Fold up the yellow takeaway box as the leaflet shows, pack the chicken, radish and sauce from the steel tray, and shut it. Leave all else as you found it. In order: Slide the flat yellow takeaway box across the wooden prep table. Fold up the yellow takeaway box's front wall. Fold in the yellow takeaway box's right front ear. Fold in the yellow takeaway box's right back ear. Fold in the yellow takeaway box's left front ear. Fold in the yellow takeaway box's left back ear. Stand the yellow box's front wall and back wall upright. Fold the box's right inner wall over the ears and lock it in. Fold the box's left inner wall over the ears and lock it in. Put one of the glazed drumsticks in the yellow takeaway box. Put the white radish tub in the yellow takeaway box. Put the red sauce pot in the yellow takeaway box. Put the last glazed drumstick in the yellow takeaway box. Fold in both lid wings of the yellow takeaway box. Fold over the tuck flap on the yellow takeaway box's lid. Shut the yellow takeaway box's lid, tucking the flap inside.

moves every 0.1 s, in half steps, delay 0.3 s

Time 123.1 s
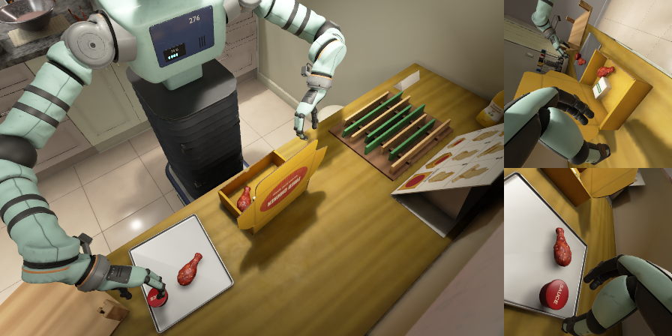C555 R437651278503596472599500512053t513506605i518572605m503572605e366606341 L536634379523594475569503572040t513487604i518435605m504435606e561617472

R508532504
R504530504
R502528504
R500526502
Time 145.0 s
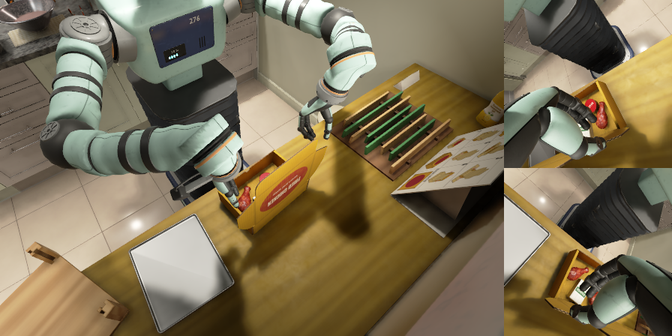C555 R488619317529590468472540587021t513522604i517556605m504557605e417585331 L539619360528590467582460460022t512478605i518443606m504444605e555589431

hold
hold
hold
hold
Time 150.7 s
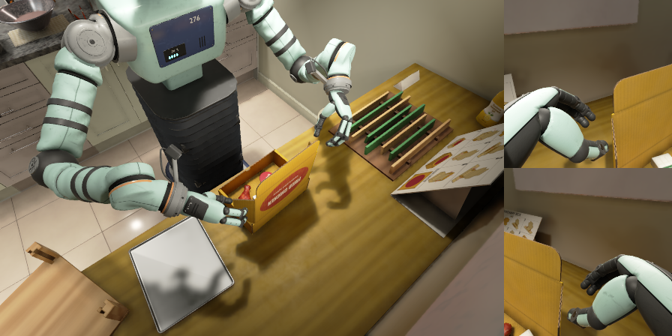C555 R488621314553572544571490430030t513518605i518561605m504561605e385617339 L542621361449572453441510580031t513482604i518440605m503439605e541639457

R504520506500500500500 L494520498
R500504504
hold
hold
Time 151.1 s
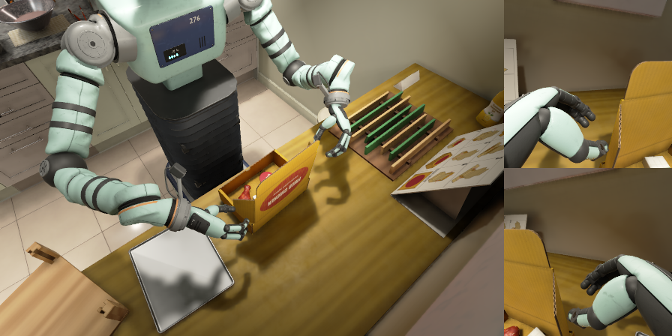C555 R489631313558564550566500425030t512518605i518561605m504561605e385624343 L542631359442564449434500575030t513482604i518440605m503439605e534645459

R502498506 L494498500
R506498512498502500500 L490498496500502500500
R513496518 L484498490
R517496522 L480496485
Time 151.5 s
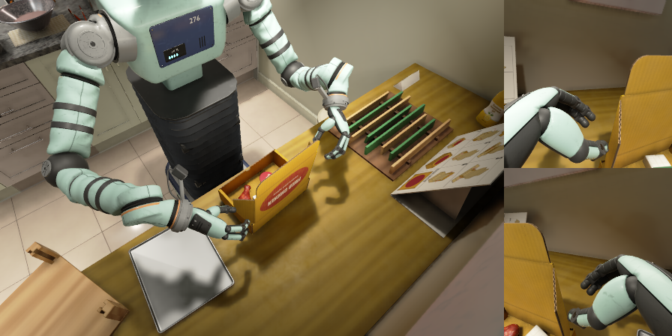C555 R490632314558564551566500425030t512518605i518561605m504561605e385624343 L542632359442564449434500575030t513482604i518440605m503439605e534645459

R521496523t501500500 L475496483
R523496523 L475496483
R523498523 L475496483
R523498521t502501500 L477498483
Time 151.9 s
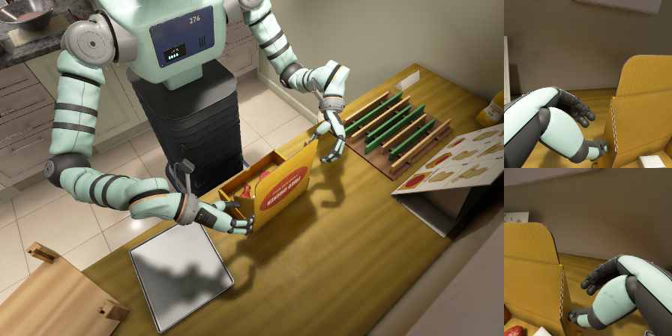C555 R493632318558565550565500424030t511518605i518561605m504561605e387624343 L538632356442564450435500576030t512482604i518440605m503439605e532645456

R519496517 L480498487t502499501
R514496514 L486496492
R506498510500502500500t503500500 L492496496
R502498506t504500500 Lt503500500
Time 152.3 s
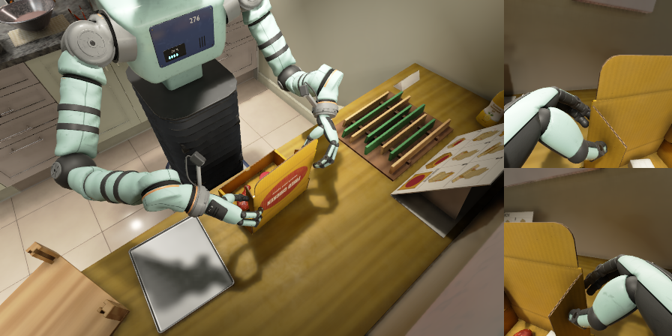C555 R498632322558565550565500424030t511518604i518561605m504561605e390625343 L533632352442564450435500576030t511482604i518440605m503439605e530645453

hold
Rt504500500 Lt504500500
Rt502499500i500498500m499498500 Lt502499500i500502500m500503500
Rt501499500i500495500m499495500 Lt501500500i500504500m500505500
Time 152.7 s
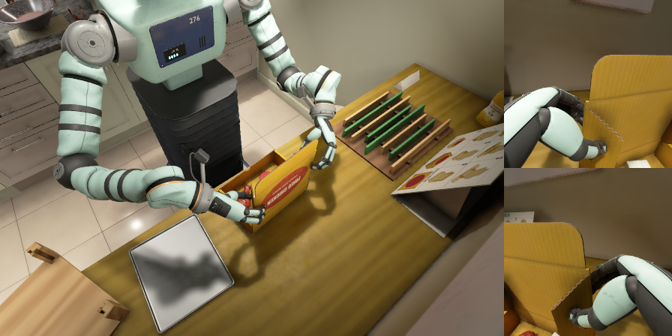C555 R499632322558565549565500424029t512518604i518561605m504561605e391625343 L532632351442564450435500576030t511481605i518440605m503439605e530645452

R502496504m500495500 L498498498m500505500
R506496506i500495500m500495500 L496498496i500504500m500505500
R508498506i500495500m500495500 L494496496i500504500m500505500
R508498506i500495500m500495500 L494498494i500504500m500505500
R508498506i500495500m500495500 L494498494i500504500m500501500
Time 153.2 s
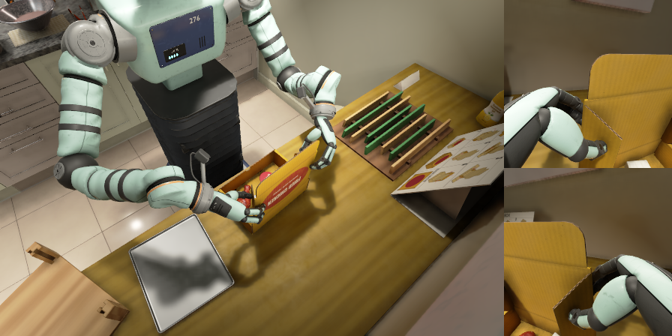C555 R499632323558565549565500424026t511518604i517556605m503556605e391625343 L532632351442564450435500576026t511482604i518443605m504444605e530645452

R508498506i500495500m500495500 L494498494i500504500m500499500
R508498506i500499500m500499500 L494498494i500504500
R508498508t503513498i500494497m500498498 L494496494i500504500
R508496508t504524493i499487494m501495496 L494496494t502494499i500502499m500502499
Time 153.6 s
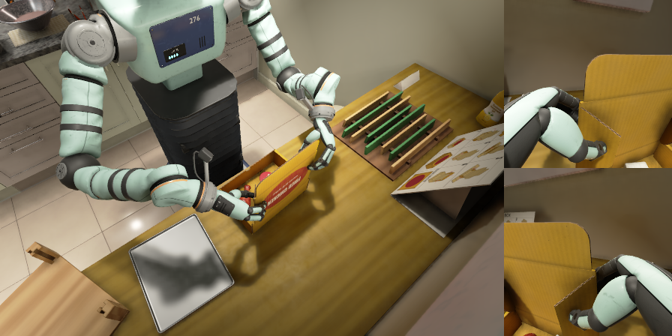C555 R501632323558565549565500424021t511517604i517551605m503551605e392626343 L531632350442564450435500576022t511482604i518447605m503448605e529645451

R508496504t505530490i499483492m501491496 L496498494t503481496i499509497m500506498
R508496502t504524491 L498496494t505471490i499515493m500510496
Rt502519493i500484493m500493498 L500496496t504471489i499517492m500509496
R502496502t502517494i501485494 L498496498t502481493i499515493m500507498
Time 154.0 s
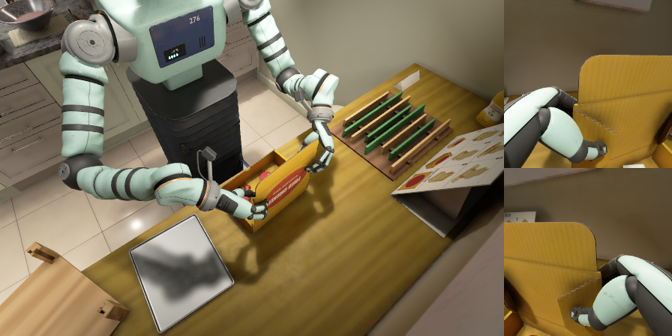C555 R502632324558565549565500424005t512528602i517545603m504547603e394626343 L530632348442564450435500576019t511481604i518451605m503448605e529644449

Rt502520491i501484492m500493497 Lt502481492i499516492m501506498
Ri499485492
Rt503524489i499483492m500491497 Lt504478490i499518492m501507497
Lt503477490
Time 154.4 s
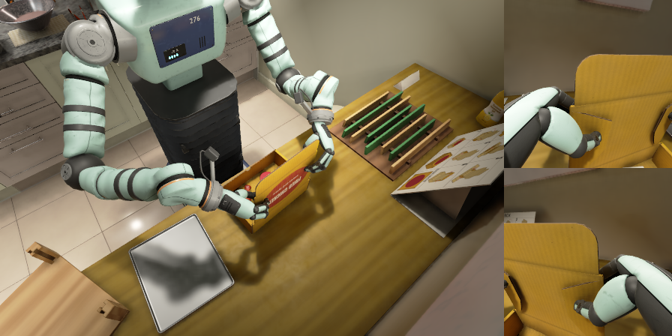C555 R503632324558565549565500424001t512529603i517543603m504544603e395626343 L530632347442564450435500576002t512469602i516455603m503454603e529644449

Rt502518493i499487494m500493497 Lt502482493i499513494m500506498
R498498506t501507498i500496498m501498498 L498496504t501493498i499504498m500501499
R494498506t500500499i500501499m501501499 L498496508t500500499i500499500m500499500
R486498500t500500499i500502499m501502499 L504496516t500500499i501498500m500498500
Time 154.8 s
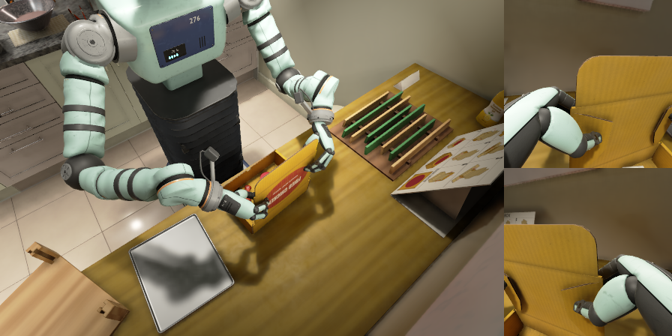C555 R503632323558565549565500424001t512529603i517542604m503542604e395626343 L530632347442564450435500576001t512470603i518457604m505456603e529644449

R478496495t500499500i500502500m500502500 L513496524t500501499i501498499m500498499
R466496485t500499500i500502500m500502500 L523496531t500501500i500498499m500498499
R457496475t500496500i500507500m500507500 L531496539t501504500i500494500m500493500e513502526
R453496471t501489500i500516500m500516500 L535496541t501512501i500485501m499485501e513502528
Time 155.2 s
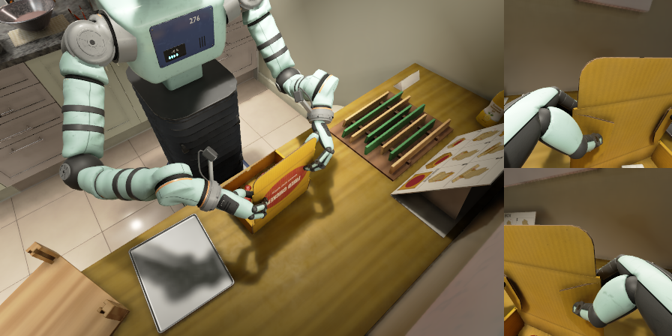C555 R501632323558564549565500424006t512526603i517545604m503545604e392626343 L531632349442564450435500576007t511473603i517454605m505453604e530644451

R455496473t501487501i500518501m501515501 L533498541t501513502i500482501m499483502
R465496481t501492501m500513501 L527498531t501509501i500488501m499489501
R478496487m500506501 L519498521
R488498494 L510496512
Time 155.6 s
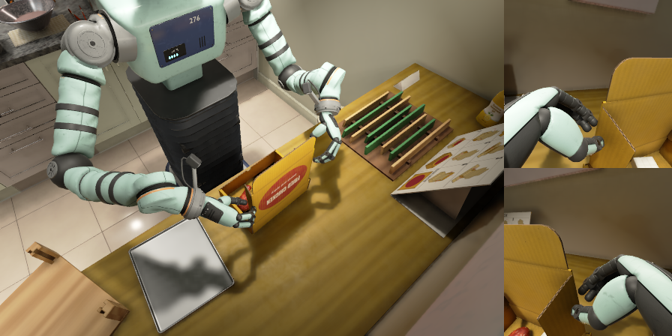C555 R492632318559564549565500424025t512519603i517556604m503557604e385624343 L538632357442564450435500576026t512481604i517443605m504442604e533645458

R496498500
hold
hold
hold
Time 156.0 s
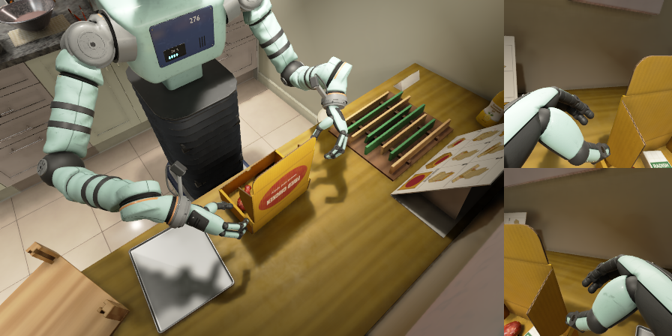C555 R488632315558564549565500424039t513513604i517565605m503565605e383623343 L541632361442564450435500576040t513487604i517435605m503435605e534645460

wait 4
R502482504492500506500t500506500i500495500m500494500 L506502504506510500500t500506500i500494500m500494500
R504466506480502515500t500511500i500489500m500490500 L512510506514520498500t500511500i500489500m500489500
R508448510471504525500t500507499i500496500m500498499e517456471 L520518509522530497500t500516500i500484500m500484500
R510436512461506531500t500500501m500499500 L526522513526538497500t500517500i500486500m500483500
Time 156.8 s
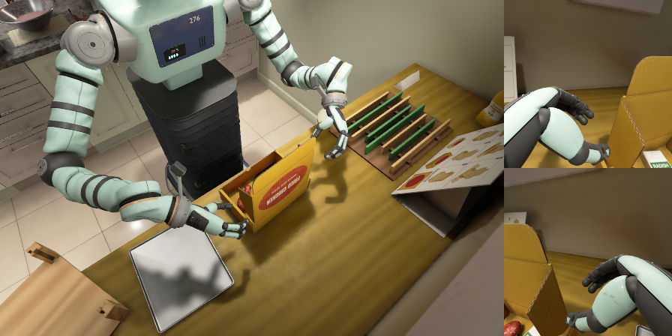C555 R488631315557567548565499424037t513514604i517564605m503564605e383622342 L542632361440565453437499578042t513488604i517433606m503433605e535644460

R512430512457506533500t500502500i500497500m500496500 L528522515528542497500t500514499i500490499m500486500
R512430514457506535500m500496500 L528524513530544497500i500493498
R512432514459506535500t500504500m500496500 L526524511532544497500
R517436518461504531500t501509498i500496499m500498499 L522524509530542495500
